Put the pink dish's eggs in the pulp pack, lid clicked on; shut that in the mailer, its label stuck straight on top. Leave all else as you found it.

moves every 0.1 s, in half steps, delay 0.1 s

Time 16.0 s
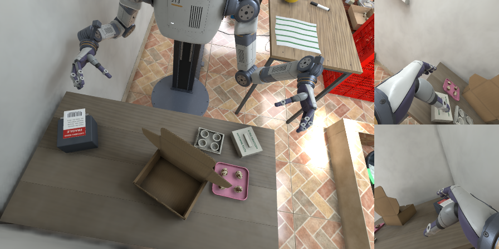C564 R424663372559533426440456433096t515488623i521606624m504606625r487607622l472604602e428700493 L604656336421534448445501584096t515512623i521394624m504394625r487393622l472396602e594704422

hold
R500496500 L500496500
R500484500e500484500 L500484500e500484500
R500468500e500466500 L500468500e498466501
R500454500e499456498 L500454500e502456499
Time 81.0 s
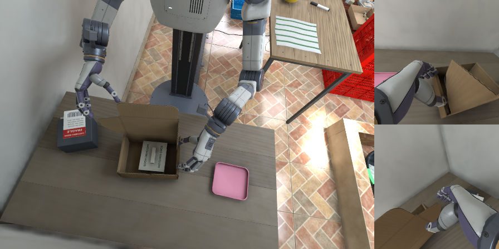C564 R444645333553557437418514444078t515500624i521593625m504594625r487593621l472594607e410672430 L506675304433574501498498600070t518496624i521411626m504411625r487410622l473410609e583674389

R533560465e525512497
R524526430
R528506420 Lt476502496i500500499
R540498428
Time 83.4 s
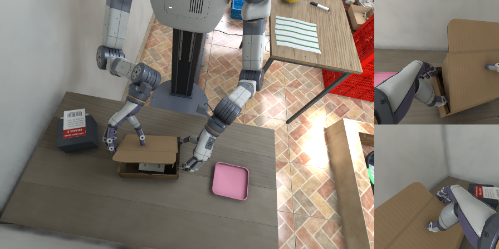C564 R463656305517563424404492472074t512502624i521591626m504591625r487589621l472590609e432669402 L506675304433574501498497600069t518494624i521411625m504410625r487410622l473410609e583674389

R506490500495532535500t504498500e547492472 Lt475502497
R503498497497516519500t505499500 Lt475502496
R498504494500506504500
Rt504500500 Lt475503496
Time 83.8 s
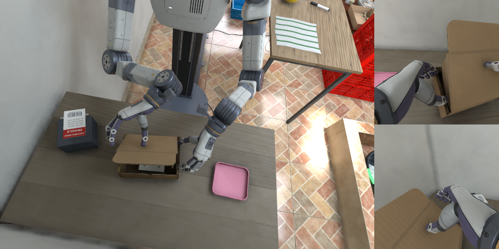C564 R464652306487559420405471494079t514499624i521593626m504593625r487593621l472593608e440668397 L506675304433574501498497600069t518495625i521411625m505410625r487410622l473410609e583674389

Lt476503496i500500501m500499500
R500504494500500500500t503501500 L500504496500500500500
hold
Rt502502501
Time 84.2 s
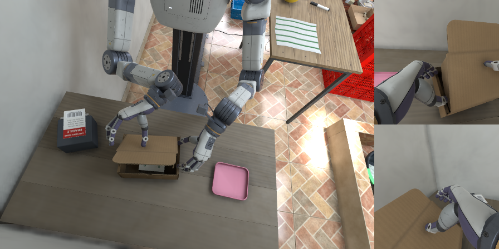C564 R464652306487559420404471494079t516499624i521593626m504593625r487593621l472593608e440668397 L506674304433574502498495600071t505497623i521411626m504410625r487410622l473410609e583674388

Lt508500502m500501500
Lt518499503
Rt499500500 Lt518498503i499500499
R500502500501502502500 L500508500t510500501i499499499
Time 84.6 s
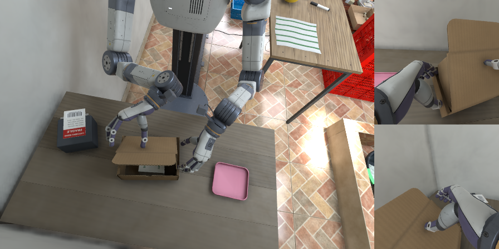C564 R464652305487559420404471494077t518501625i521593626m504593625r487593621l472594608e440668397 L506675304433574501498497600072t505498623i522410626m504410625r487410622l473410609e583674389

R499500503500504506500t498499500 L500522506499500496500t504499501i499500500
R503496501502506514500t498499500 L500532511498502494500t502499500i499501500
R513486490508500531500t498499499 L499532509t500499500i498501500
R523476478514492546500t498500499 Li497503500
